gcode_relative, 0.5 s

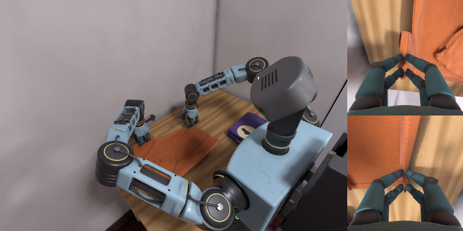R 531 -105 35, 10 1 -100, 99 5 10, 0, tips 19 -9 131, 19 7 133, -19 8 133, -19 -9 132. L 556 187 87, 11 0 -99, -99 -5 -11, 0, tips 19 6 131, 19 -10 132, -19 -11 131, -19 5 132. Base. Camera -58 407 737, 64 -44 -63, -62 -78 -9

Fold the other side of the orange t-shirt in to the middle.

T1 G91 G1 X-14.9 Y-0.8 Z4.8 A0.5 B-4.0 C0.0 S0.0
T2 G91 G1 X-53.7 Y-2.2 Z13.9 A0.2 B-3.9 C0.0 S0.0
